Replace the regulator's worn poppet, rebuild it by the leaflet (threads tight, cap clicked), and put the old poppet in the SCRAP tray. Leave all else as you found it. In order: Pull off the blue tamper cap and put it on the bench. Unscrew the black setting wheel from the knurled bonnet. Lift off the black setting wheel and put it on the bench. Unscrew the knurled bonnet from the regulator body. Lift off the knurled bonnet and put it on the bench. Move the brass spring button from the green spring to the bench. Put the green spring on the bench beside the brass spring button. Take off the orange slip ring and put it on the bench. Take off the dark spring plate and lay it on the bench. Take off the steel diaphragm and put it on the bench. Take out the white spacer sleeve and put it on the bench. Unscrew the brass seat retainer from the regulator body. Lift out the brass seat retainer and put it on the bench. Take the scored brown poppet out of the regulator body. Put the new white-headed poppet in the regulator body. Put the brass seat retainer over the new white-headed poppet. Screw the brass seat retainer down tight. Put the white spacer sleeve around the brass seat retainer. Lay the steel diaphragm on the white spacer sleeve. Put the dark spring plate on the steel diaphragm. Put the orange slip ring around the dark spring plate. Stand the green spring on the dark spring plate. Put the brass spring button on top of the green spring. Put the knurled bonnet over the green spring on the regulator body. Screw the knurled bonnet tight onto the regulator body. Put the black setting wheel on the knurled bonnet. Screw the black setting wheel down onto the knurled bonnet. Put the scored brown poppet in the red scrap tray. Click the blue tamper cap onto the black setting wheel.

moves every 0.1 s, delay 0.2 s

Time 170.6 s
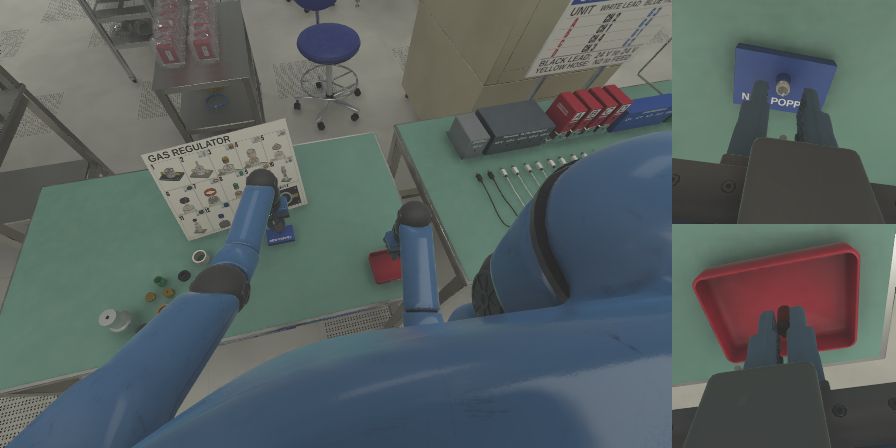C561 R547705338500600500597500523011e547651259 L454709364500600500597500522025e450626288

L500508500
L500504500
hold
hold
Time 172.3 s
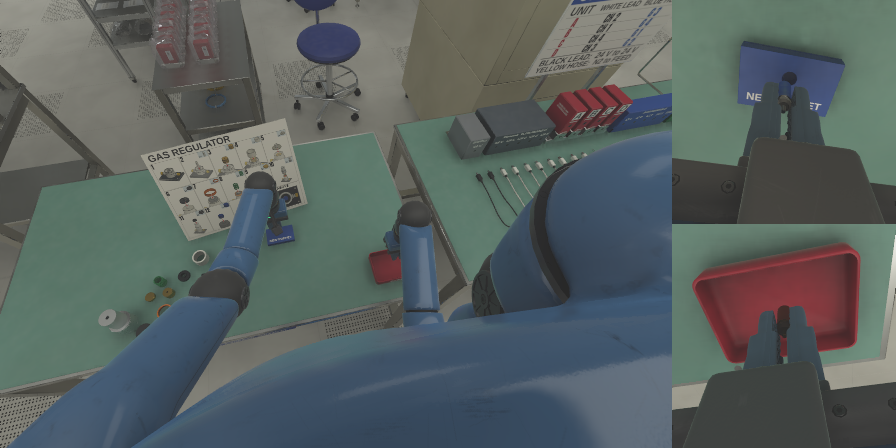C561 R547705338500600500597501523011e546651258 L451706361500600500597500523011e449631282

L467483466
L467489465
L467496465
R500500500 L466500465
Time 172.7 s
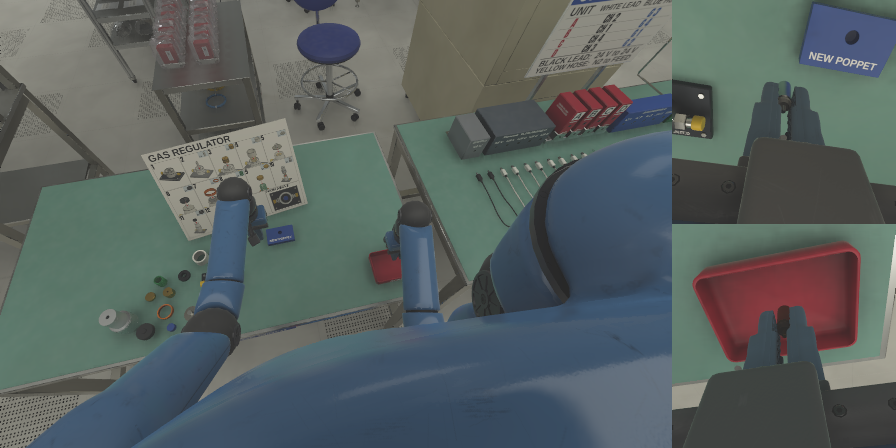C561 R548705338500600500597501523011e547651259 L438698347500600500597500522011e444641267

L466500465
L467500466
L468500467
L470500469
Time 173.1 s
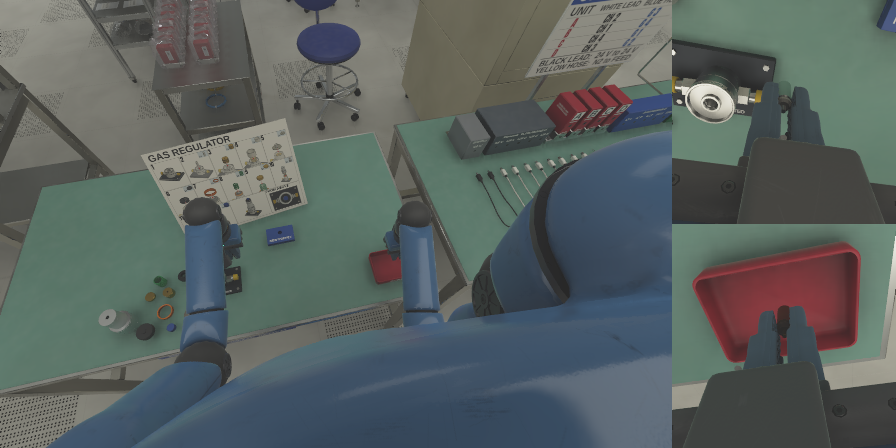C561 R547705338500600500597501523011e547651258 L423698332500600500597500522011e441647254

L478500477
L486500486
L494500494
hold
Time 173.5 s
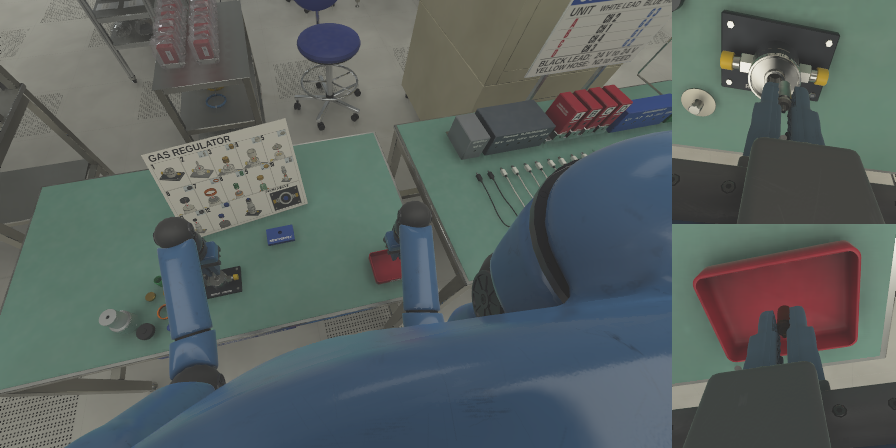C561 R547705338500600500597500523011e547651259 L413698322500600500597500522011e440649247

L500500500
hold
L500500500
L500502500
L500504500
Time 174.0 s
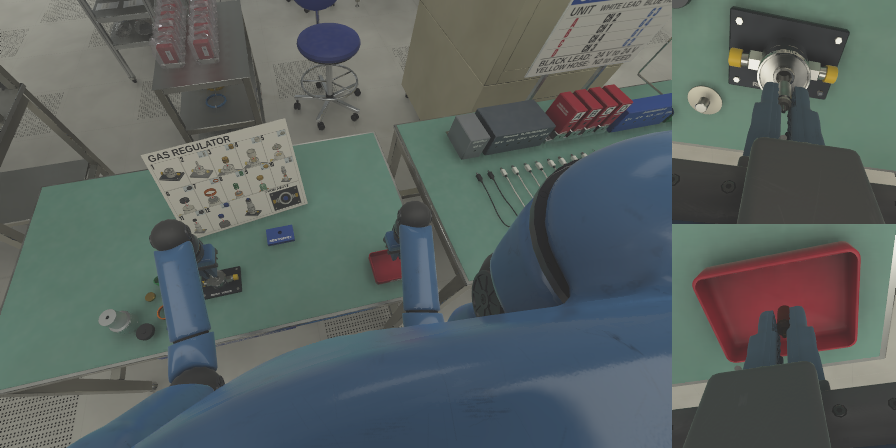C561 R547705338500600500597500523011e547651258 L413698321500600500597500522011e440649246

L500505500
L500505500
L500505499
L500506499
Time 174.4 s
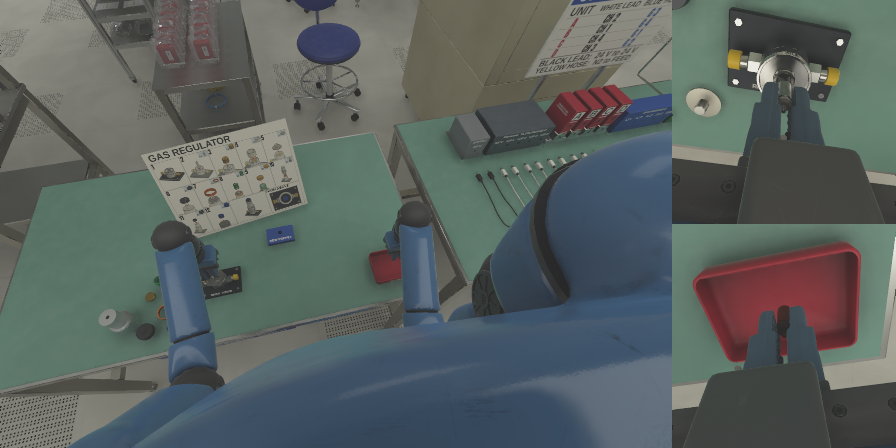C561 R547705338500600500597500523011e547651258 L413700321500600500597500522011e440649246

L500506499
L500505500
L500505500
L500505500
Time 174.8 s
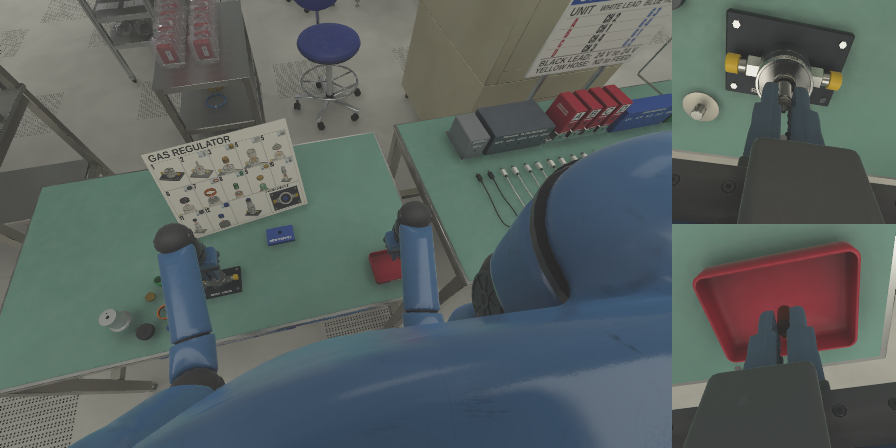C561 R547705338500600500597500523011e547651259 L413703321500600500597500522011e440649246

L500505500
L500505500
L500505500
L501504500
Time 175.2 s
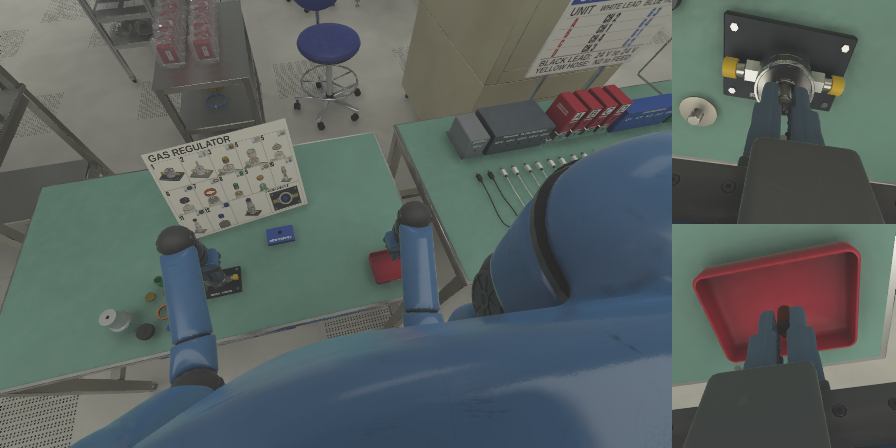C561 R547705338500600500597500523011e547651258 L413705321500600500597500522011e440649246

L501502500
L500501500
hold
hold
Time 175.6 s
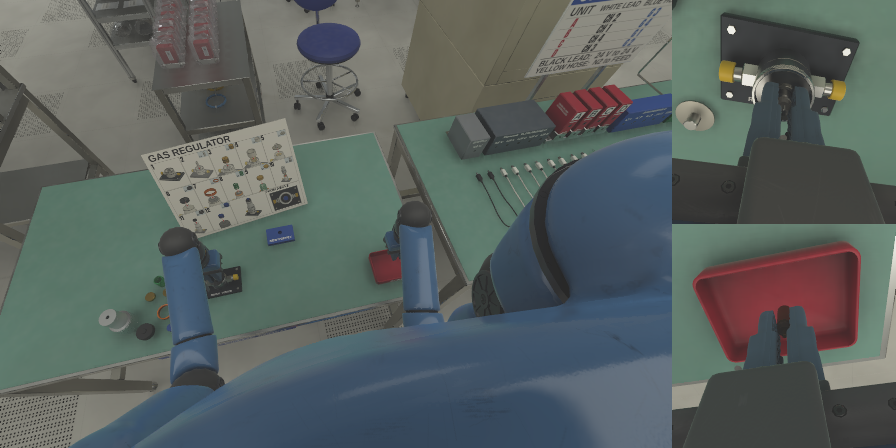C561 R547705338500600500597500523011e547651259 L413707321500600500597500522011e440649246

L500500500500500500512
hold
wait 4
L500497500
L500492500
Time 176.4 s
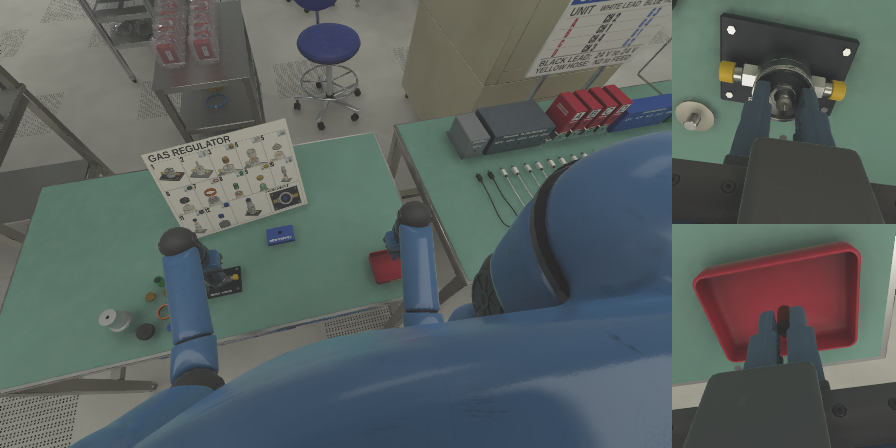C561 R547705338500600500597500523011e547651259 L413707321500600500597500522023e440649246

L499488499
L499485499
L493486498500500500518
L481490496
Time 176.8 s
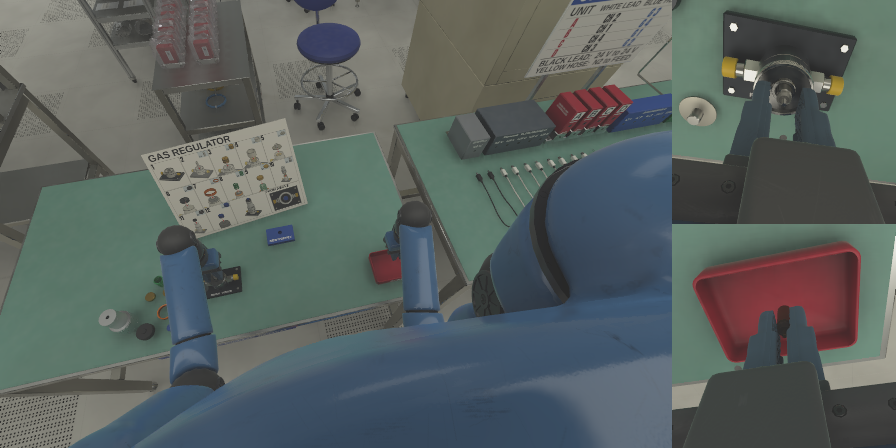C561 R547705338500600500597500523011e547651259 L413703321500600500597500522023e440649246

L471496494
L463501492
L459507491
L458514491
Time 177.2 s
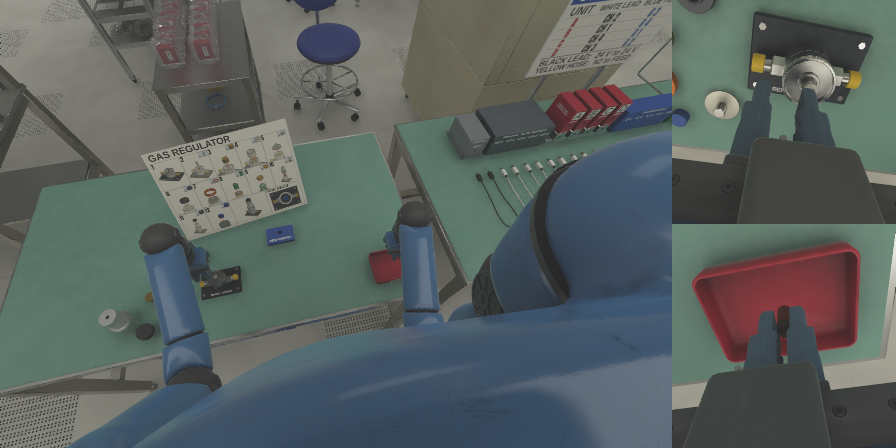C561 R547705338499600500597501523011e547651259 L403699319500600500597500522032e436648247

L459519491
L459521490
L465518492
L475513495
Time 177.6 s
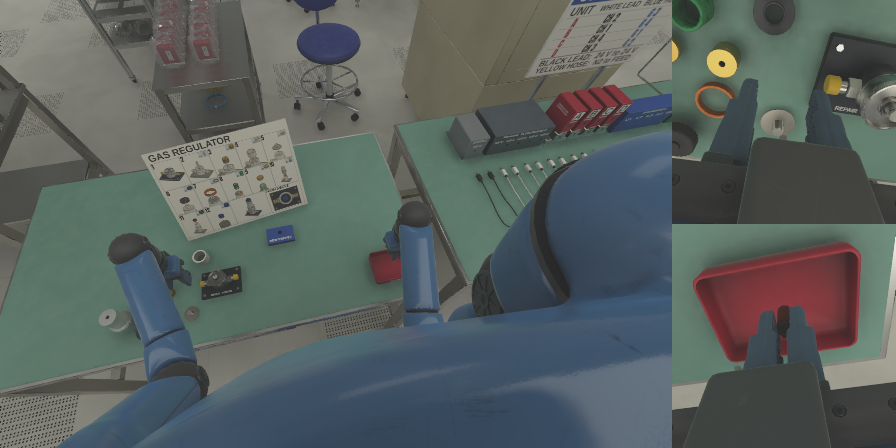C561 R547705338500600500597501523011e547651259 L382707314501600500597500522041e429646250

L486507497
L494502498
hold
hold
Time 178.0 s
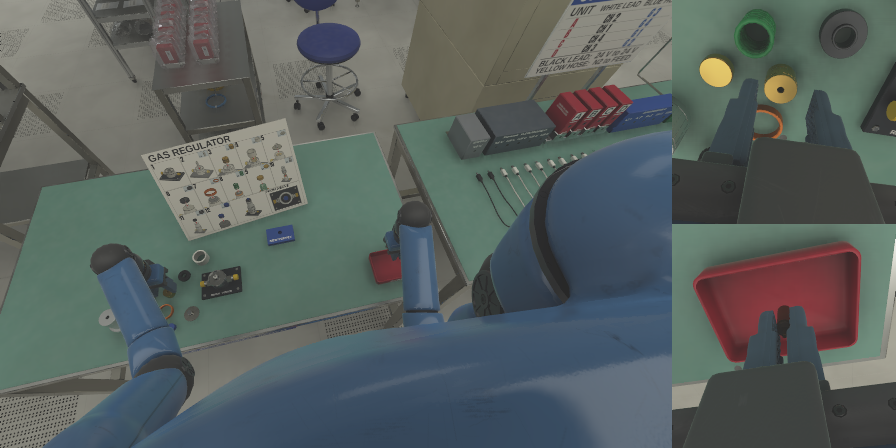C561 R548705338500600500597500523011e547651258 L375711312500600500597500522041e426645251

hold
hold
L500507501
L501514501
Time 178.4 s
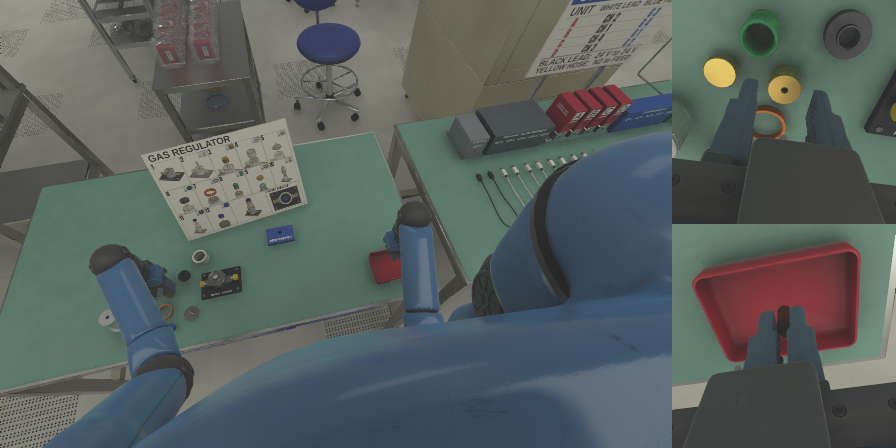C561 R547705338500600500597500523011e547651259 L375711312500600500597500522041e426645251

L501515500
L500511500
L500506500
hold
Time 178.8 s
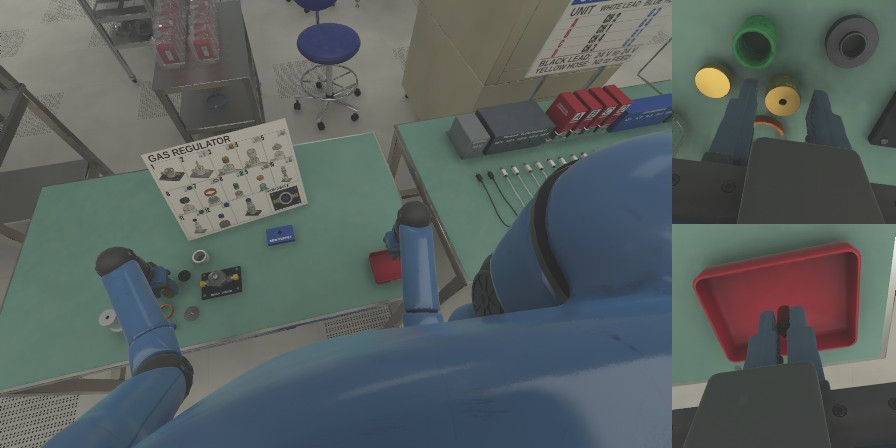C561 R547705338500600500597500523011e547651258 L375717312500600500597500522041e425645252

hold
L500499500500500500460
hold
hold
hold
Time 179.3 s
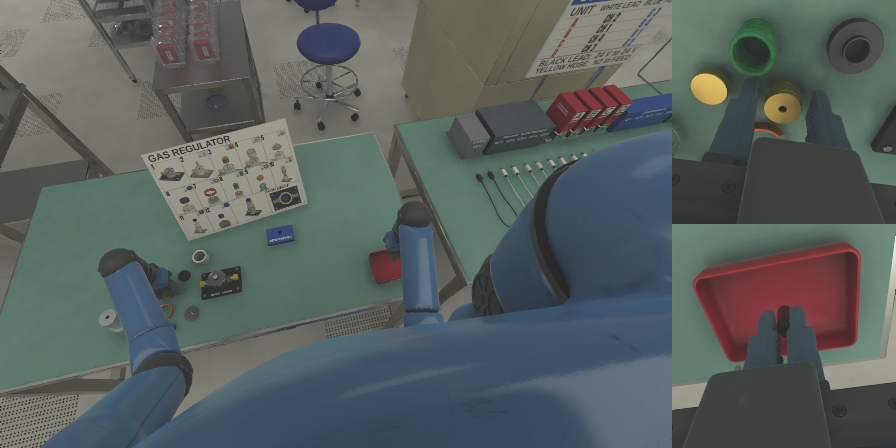C561 R547705338500600500597500523011e547651259 L375718313500600500597500522041e425645252

hold
hold
L501499500500499500500
L504497500500493500500
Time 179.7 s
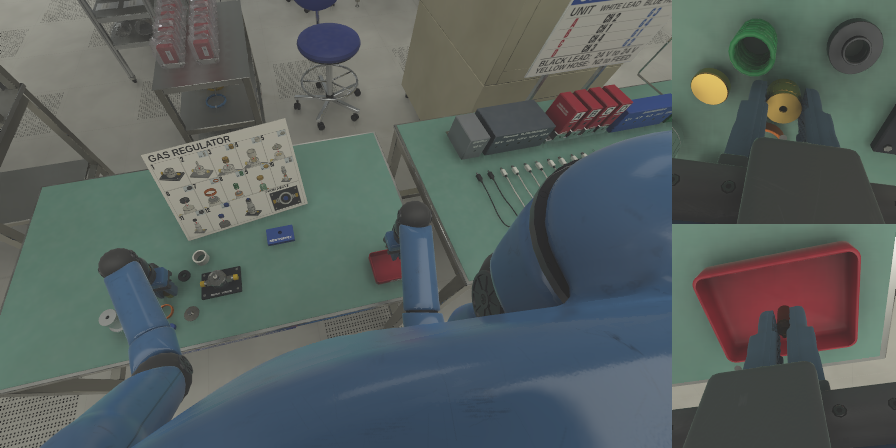C561 R547705338500600500597500523011e547651259 L375718313500600500597500522027e425645252

L508492501501486500500
L515485503500483500500
L522478505500483500500
L529473507500484500500
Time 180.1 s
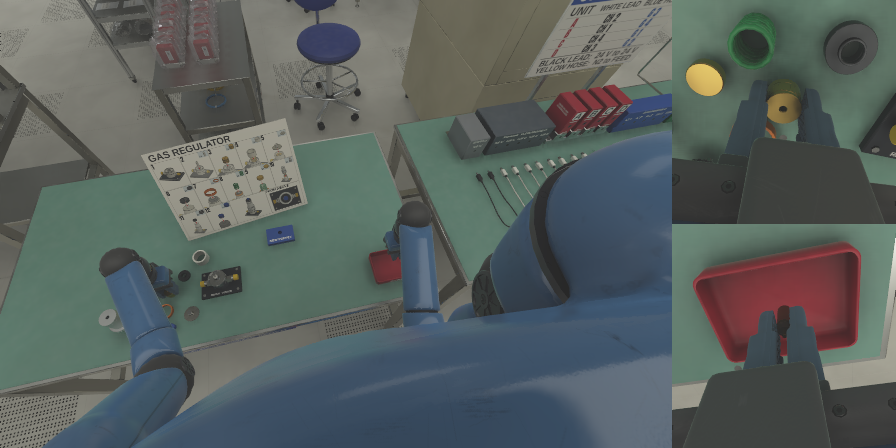C561 R547705338500600500597500523011e547651258 L378715313500600500593500536027e428646250

L533471507500483499500
L535472507500483499500
L535475508500483500500
L534481508500483500500
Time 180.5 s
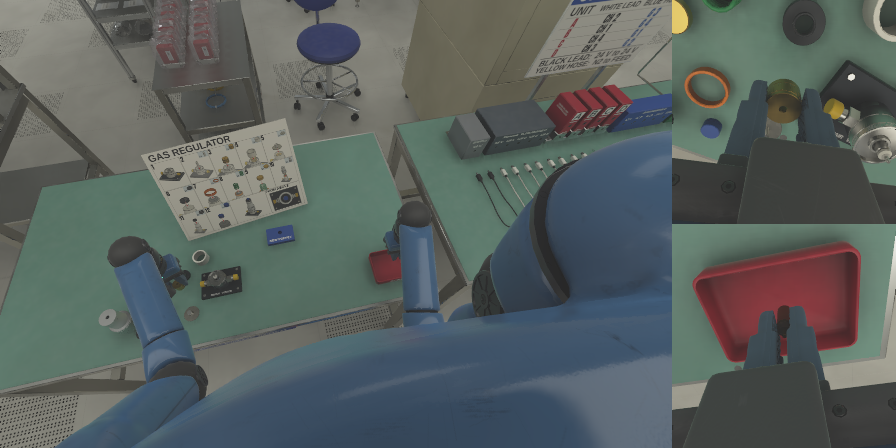C561 R547705338500600500597500523011e547651259 L391703316500600501581500559027e434648248

L534488507500483499500
L530494507500483499500
L525498506500484499500
L518499504500484499500
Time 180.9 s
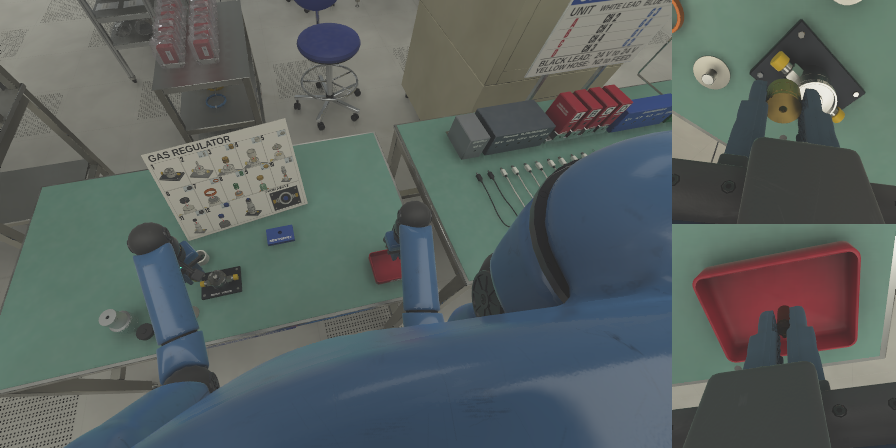C561 R547705338500600500597500523011e547651259 L406696319499600500563500578027e438649247

L511500502500481500500
L505500501500467500500
L501500500500453500500
L500499500500447500500
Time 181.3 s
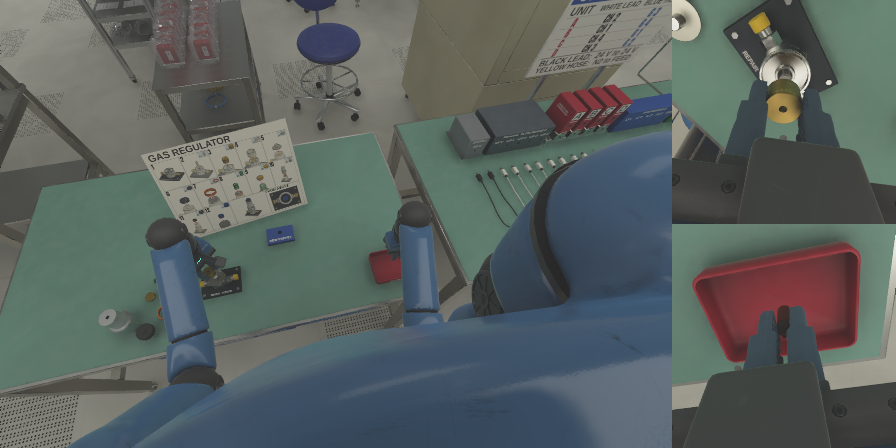C561 R547705338500600500597500523011e547651258 L413696321500600500536500593027e440649246

L500499500500450500500
L500499500501469500500
L500500500501489500500
hold
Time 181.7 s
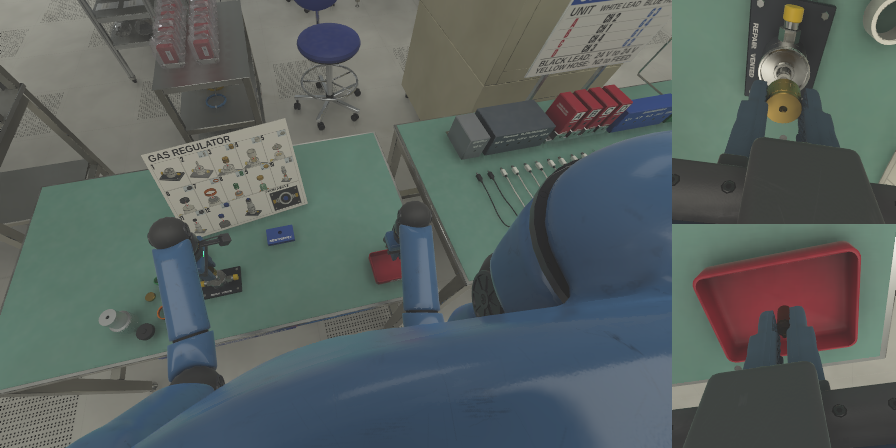C561 R547705338500600500597500523011e547651258 L413696321500600500465500594027e440649246

hold
L500505499
L499511499
L499515500
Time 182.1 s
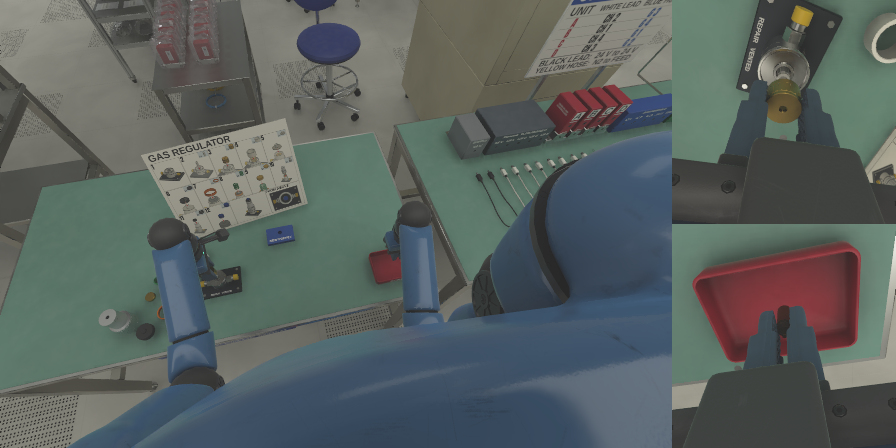C561 R547705338500600500597500523011e547651259 L413696321500600501461499592027e440649246

L500516500
L500513500
L500508500
L500505500
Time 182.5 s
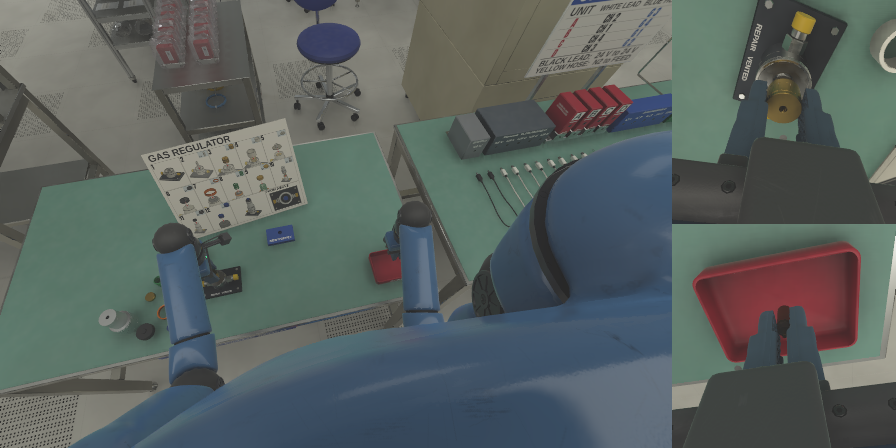C561 R547705338500600500597500523011e547651258 L413703321500600500461500592027e440649246

L500503500
L500502500500499500500
hold
hold
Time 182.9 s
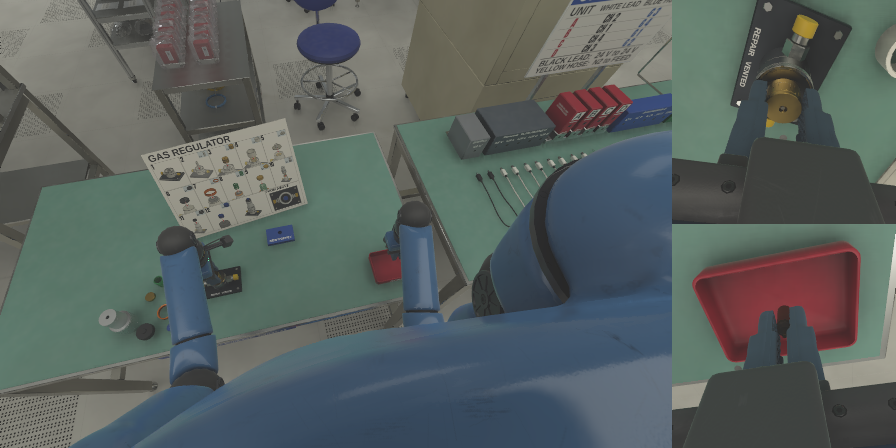C561 R547705338500600500597500523011e546651259 L413705321500600500461500592027e440649246

L500502500500523500500
L500502500500546500500
L500502500500554500500
L500502500500555500500
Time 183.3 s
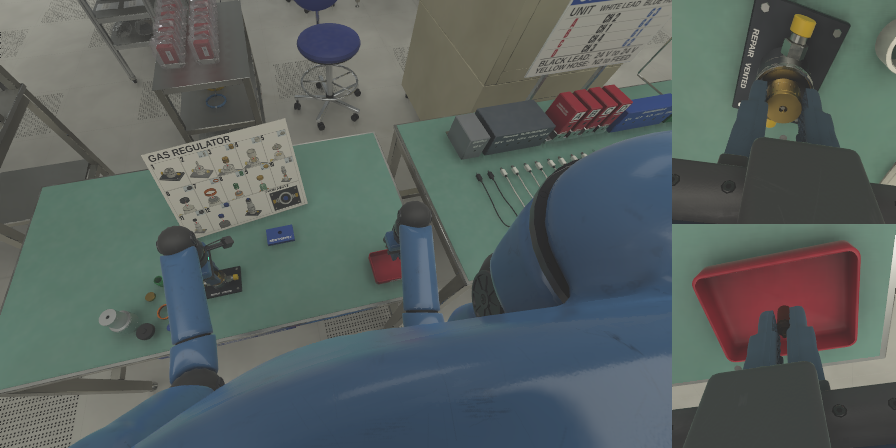C561 R547705338500600500597500523011e547651259 L413705321500600500483500599027e440649246

L500501500500555500500
L500501500500555500500
L500501499500555500500
L500501499500554501500
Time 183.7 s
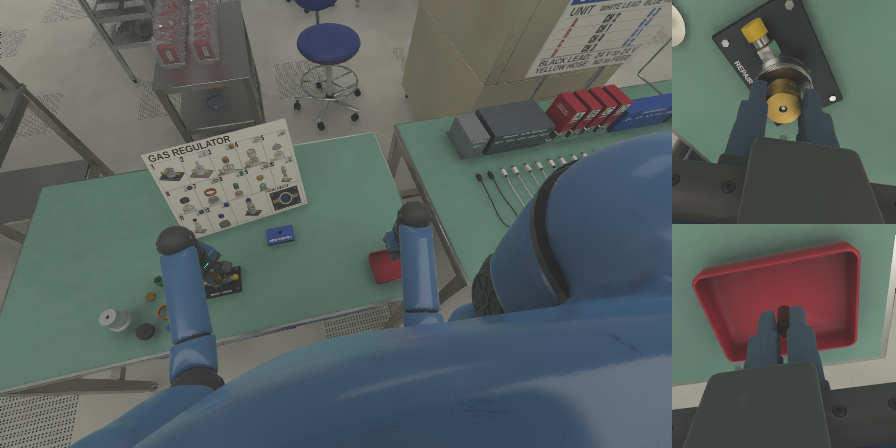C561 R547705338500600500597500523011e547651259 L413705321500600500569500572027e440649246

L500501499500554501500
L500501499500555500500
L500501499500555500500
L500501499500555501500
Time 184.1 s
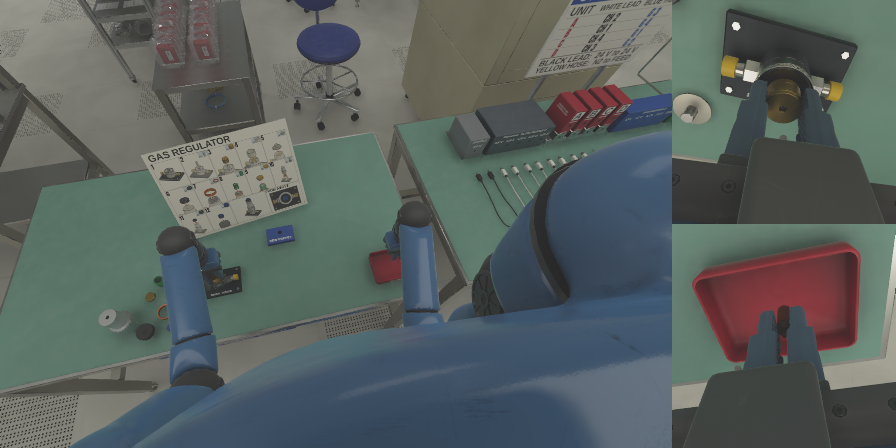C561 R547705338500600500597500523011e547651259 L413705321500600500600500498027e440649246

L499501499500555501500
L499501499500554500500
L499501499500554501500
L499501500500555501500
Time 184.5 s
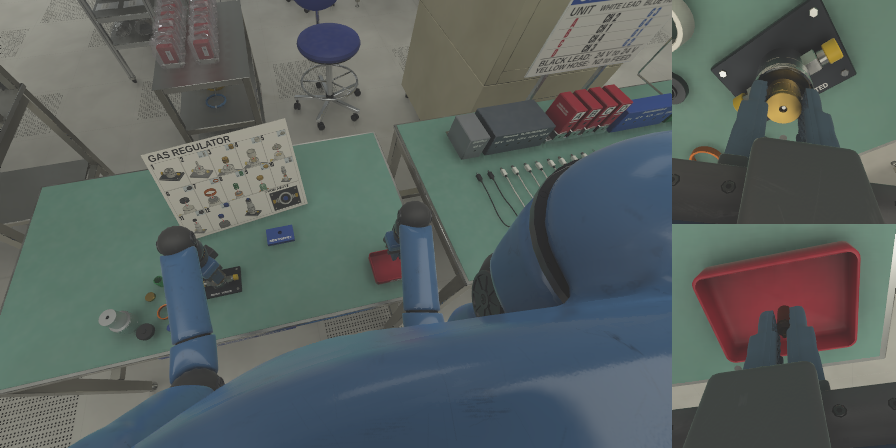C561 R547705338500600500597500523011e547651258 L413705321500600500574500432027e440649246

L499501500500555500500
L499501500500554500500
L499501500500554500500
L499501500501554500500
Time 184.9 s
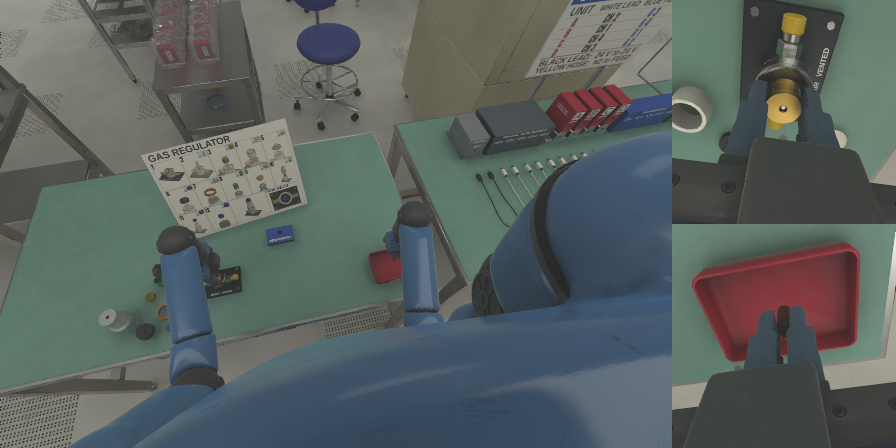C561 R547705338500600500597501523011e546651259 L413705321500600500500500400027e440649246

L499501500501555500500
L499500500500551500500
L499500500500531500500
L499500500501511500500
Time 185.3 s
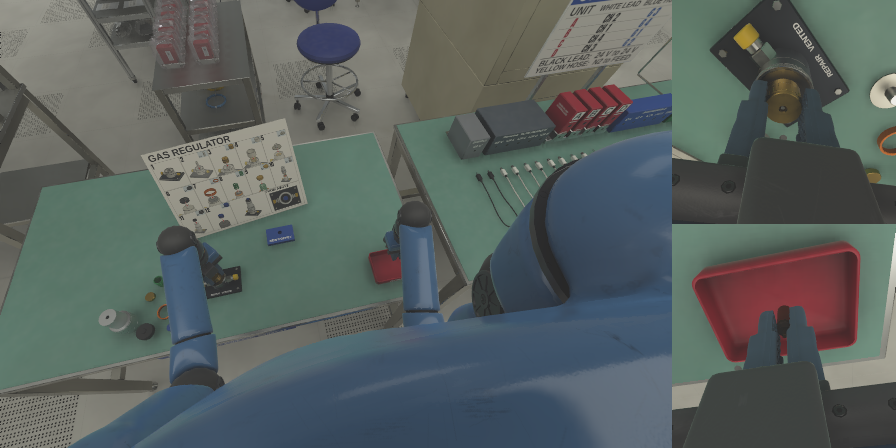C561 R547705338500600500597501523011e546651259 L413705321500600500421500439027e440649246

hold
hold
L499501500500499500511
hold
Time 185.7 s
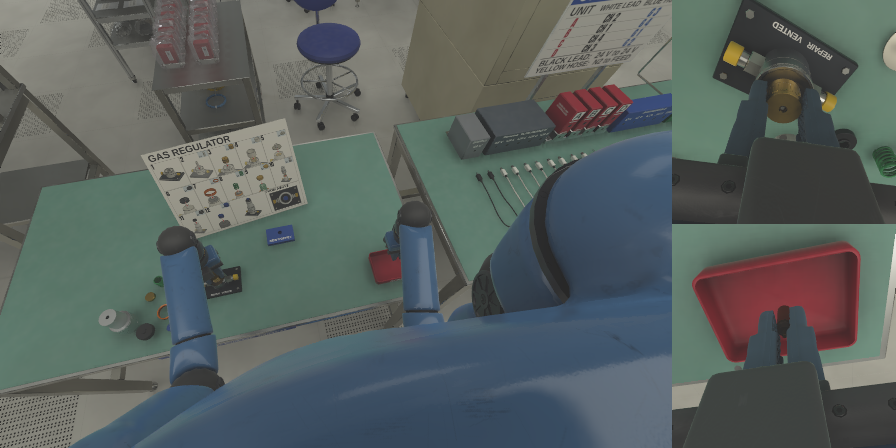C561 R547705338500600500597501523011e546651259 L413705321500600500415500447027e440649246

hold
hold
hold
hold
L501499500500496500500
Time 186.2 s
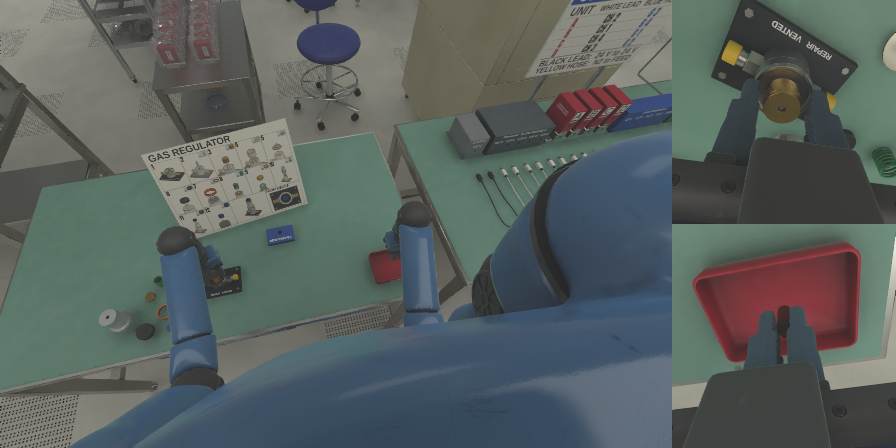C561 R547705338500600500597500523011e547651258 L413706321500600500416500446038e440649246

L501499500500477500500
L500499500500457500500
L500500500500448500500
L500500500500445500500
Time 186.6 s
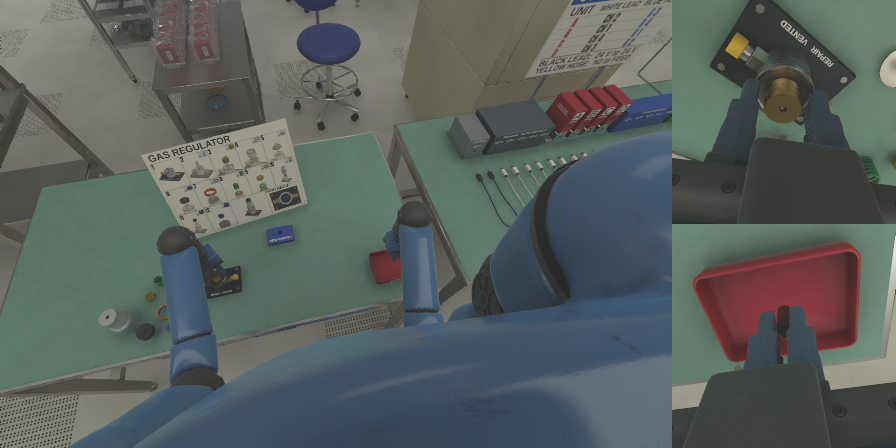C561 R547705338500600500597500523011e547651259 L413705321500600500439500421038e440649246

L500500500500445500500
L500499500500446500500
L500499500500446500500
L500500500500445500500
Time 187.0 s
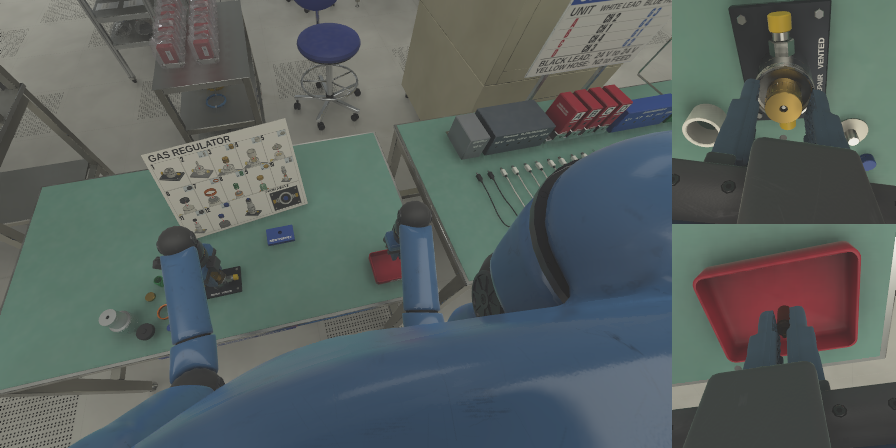C561 R547705338500600500597500523011e547651259 L413705321500600500517500402038e440649246

L500500500500445500500
L500500500500446500500
L500500499500446500500
L500500499500446500500
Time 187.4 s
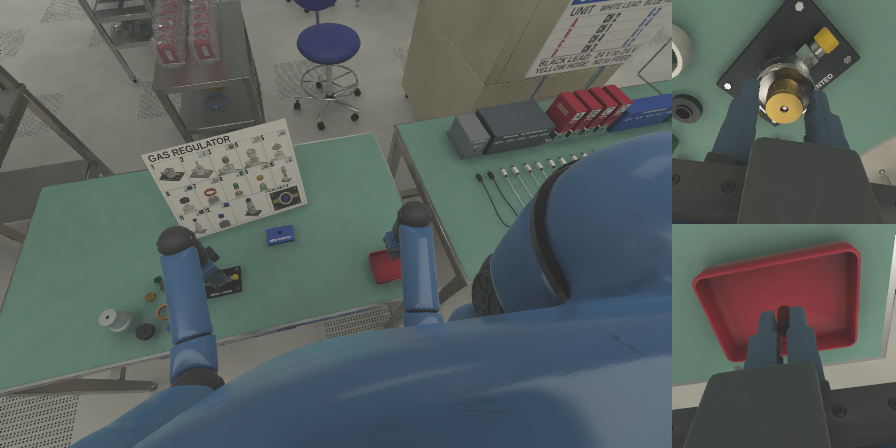C561 R547705338500600500597500523011e547651259 L413705321500600500585500447038e440649246

L500499500500445500500
L501499500500445500500
L501500500500446500500
L500500500500446499500
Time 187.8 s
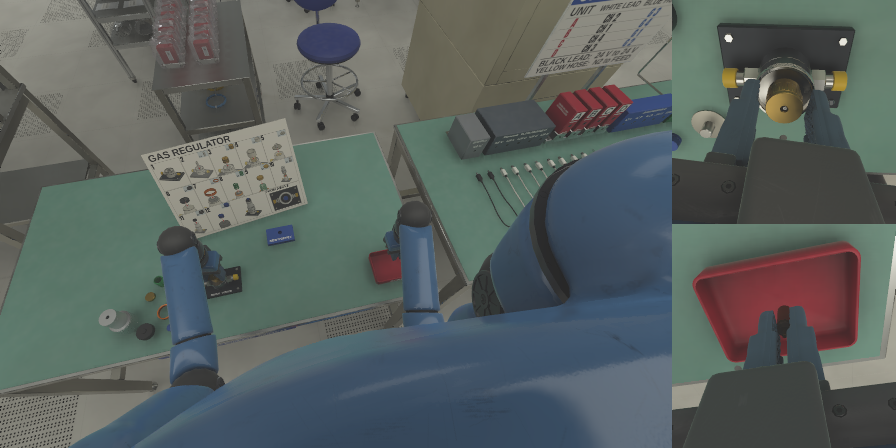C561 R547705338500600500597500523011e547651259 L413705321500600500596500527038e440649246

L500499500500445499500
L500499500500445500500
L500500500500446500500
L500500500500446500500
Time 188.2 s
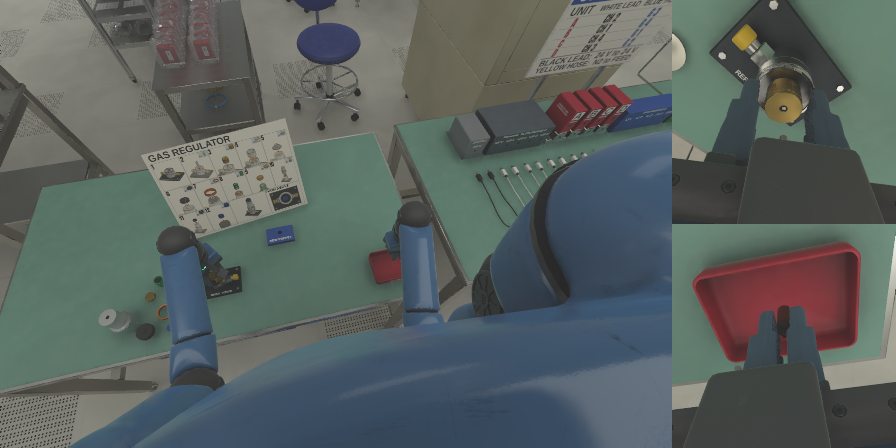C561 R547705338500600500597500523011e547651259 L413705321500600500544500590038e440649246

L500500500500446500500
L500500500500445500500
L500500500500445500500
L500499500500446500500
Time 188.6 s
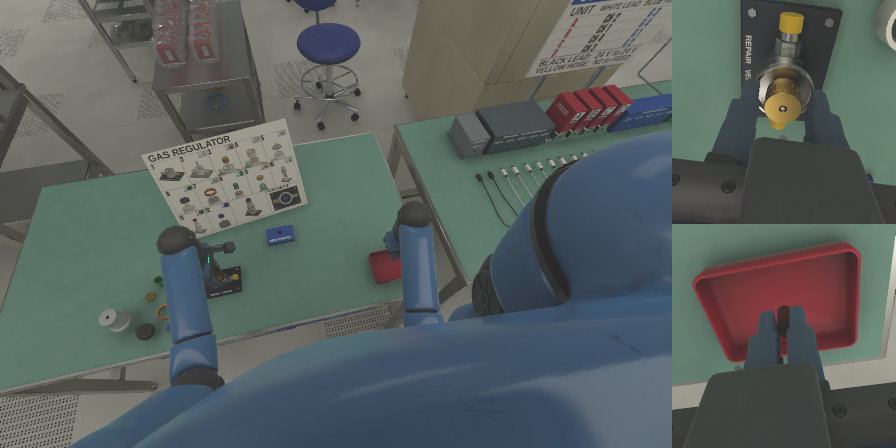C561 R547705338500600500597500523011e547651259 L413705321500600500463500593038e440649246

L500499500500446500500
L500500500500446500500
L500500500500446500500
L500500500500449500500
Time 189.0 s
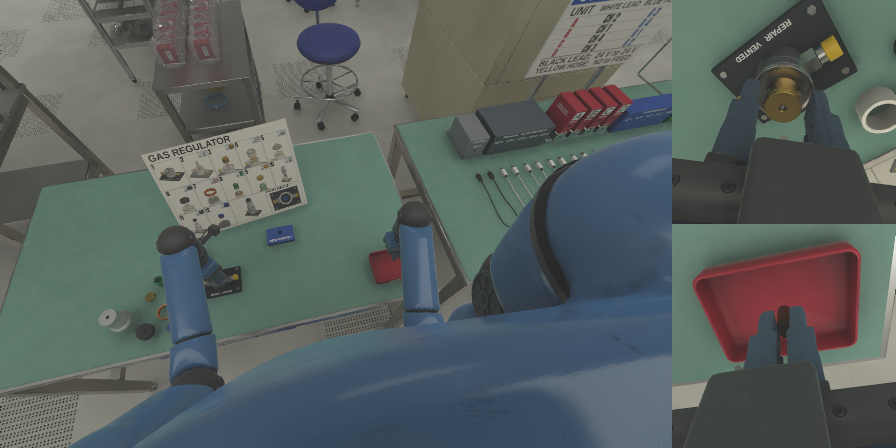C561 R547705338500600500597500523011e547651259 L413705321500600500403500526038e440649246

L500499499500468500500
hold
L500500500
L500500500500500501462
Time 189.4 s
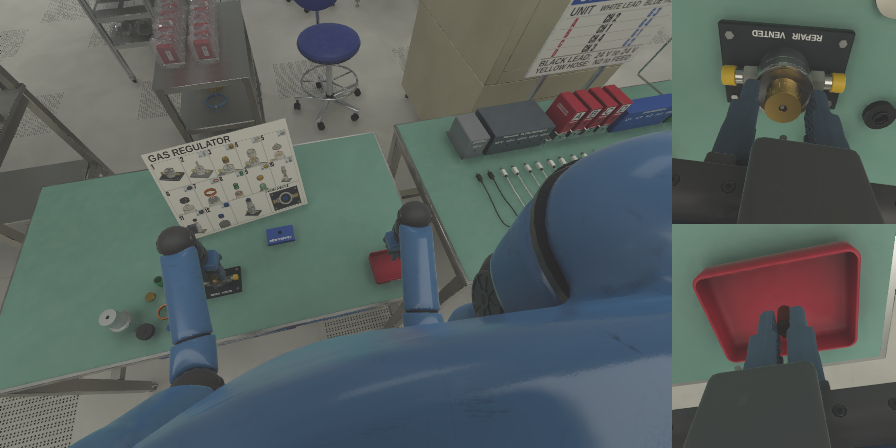C561 R547705338500600500597500523011e547651259 L413705321500600500401500488038e440649246

hold
hold
hold
hold
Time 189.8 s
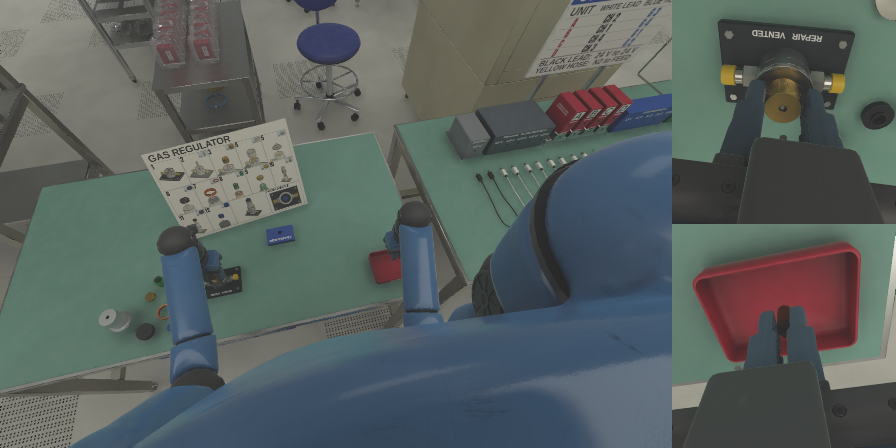C561 R547705338500600500597500523011e547651259 L413705321500600500401500487027e440649246

hold
L500500500500504500500
L500500500500523500500
L500500500500544500500
L500500500500553500500
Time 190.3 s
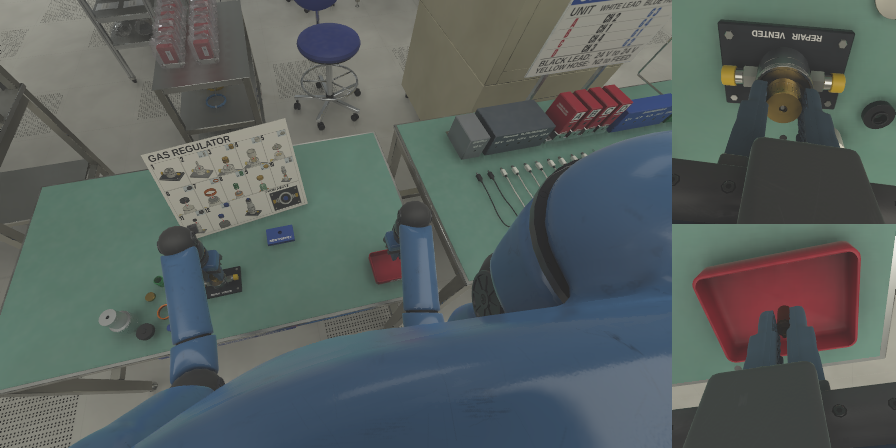C561 R547705338500600500597500523011e547651259 L413705321500600500400500495027e440649246

L500500500500554500500
L500500500500554500500
L500500500500555500500
L500500500500555500500
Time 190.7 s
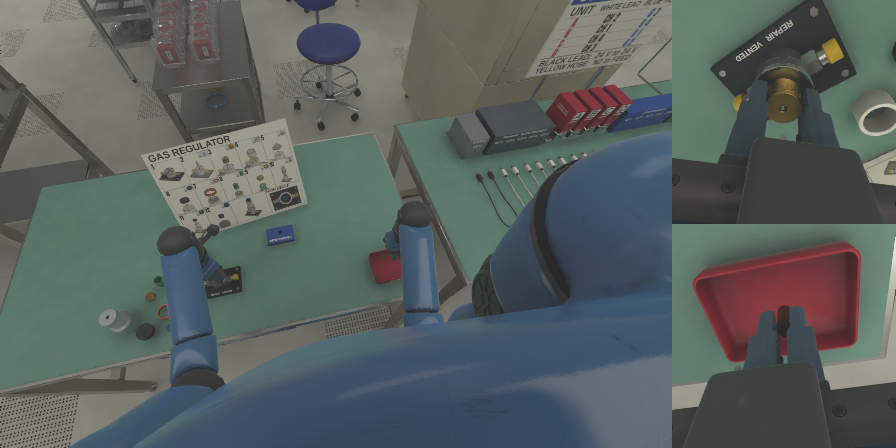C561 R547705338500600500597500523011e547651259 L413705321500600500434500575027e440649246

L500500500500554500500
L500500500500554500500
L500500500500554500500
L500500500500555500500
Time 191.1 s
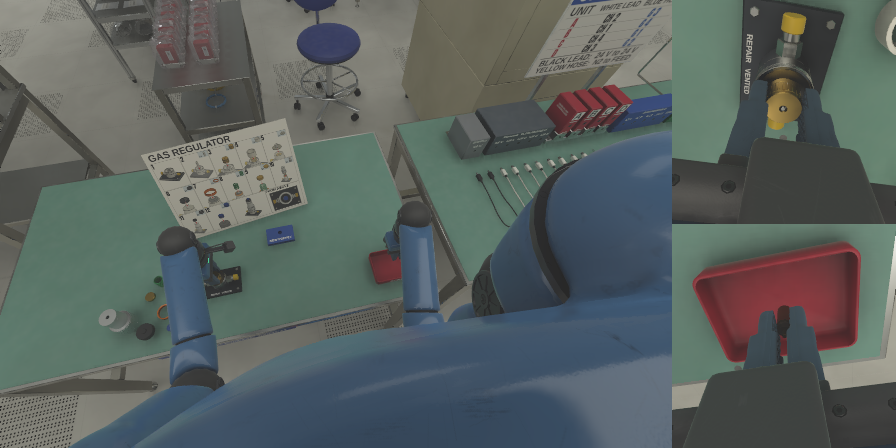C561 R547705338500600500597500523011e547651259 L413705321500600500500500600027e440649246

L500500500500555500500
L500500500500555500500
L500500500500554501500
L500500500500554501500
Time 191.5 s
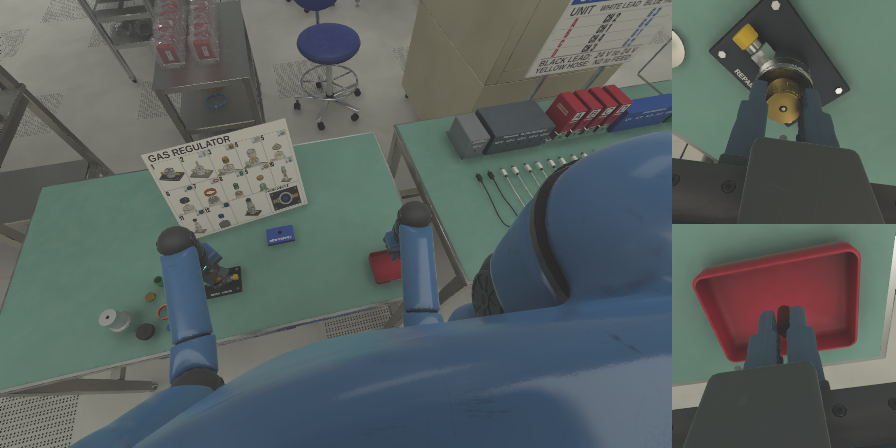C561 R547705338500600500597500523011e547651259 L413705321500600500581500559027e440649246

L500500500500555500500
L500500500500555500500
L500500500500555500500
L500500500500554500500
